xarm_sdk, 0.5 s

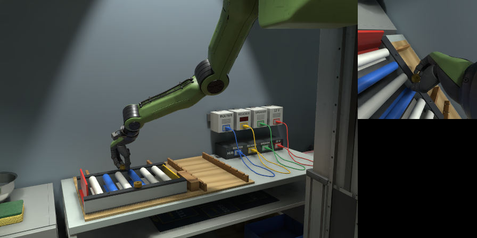R 379 -573 76, -15 -8 -99, 49 -87 0, 29, tips 15 25 125, 24 69 126, 6 69 125, -10 40 65. Base. Camera 439 504 437, -24 -95 -18, -97 25 -3
arm.set_servo_cartesian([378.6, -572.6, 76.3, 180.0, 9.9, 29.5])
arm.set_gripper_position(259)
arm.move_thumb(15.1, 24.7, 124.7)
arm.move_index(23.7, 68.9, 125.8)
arm.move_middle(6.0, 68.9, 125.3)
arm.move_ring(-10.4, 40.1, 65.5)
base.move(0.0, 0.0, 0.0)

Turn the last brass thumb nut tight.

arm.set_servo_cartesian([378.5, -571.8, 76.4, 180.3, 16.7, 47.3])
arm.set_gripper_position(257)
arm.move_thumb(15.1, 24.8, 124.8)
arm.move_index(23.7, 68.7, 125.8)
arm.move_middle(5.8, 68.5, 125.3)
arm.move_ring(-10.4, 40.1, 66.5)
